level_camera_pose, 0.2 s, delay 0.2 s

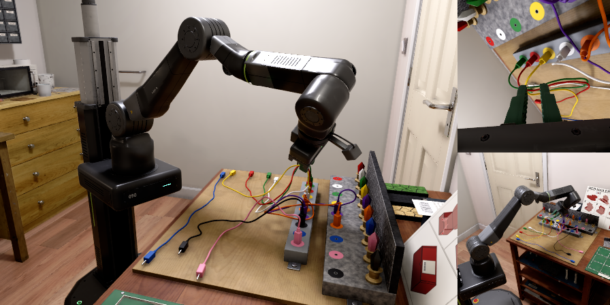R 186 271 782, 8 75 66, -62 56 -56, 17. Camera 407, 0 30 95, 100 0 0
R547568446508575566438556444017

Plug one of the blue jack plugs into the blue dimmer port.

R531571457509569572418546465017
